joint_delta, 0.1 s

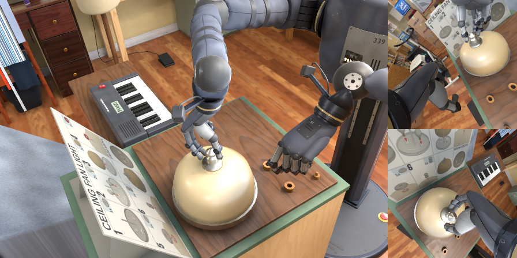R joints 105 22 -98 68 94 -101 129, 621 -136 179, -4 41 -91, 7 -91 -41, 39, tips 13 17 125, 24 72 126, 6 72 126, -10 42 64, -22 40 59. L joints 105 32 -94 108 72 -70 61, 540 39 184, 0 0 -100, -94 34 0, 32, tips 16 -14 108, 16 -79 109, 6 -44 74, -10 -40 66, -21 -39 60. Torso joints 657. Camera 1018 265 778, -49 -55 -67, -68 73 -9

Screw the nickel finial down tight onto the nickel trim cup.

R500500501500498501485491t502508499i500497499m500497499r500498502l501499500 L500500500500500500500501t500500500i500500500m500500500r500500500l501500499
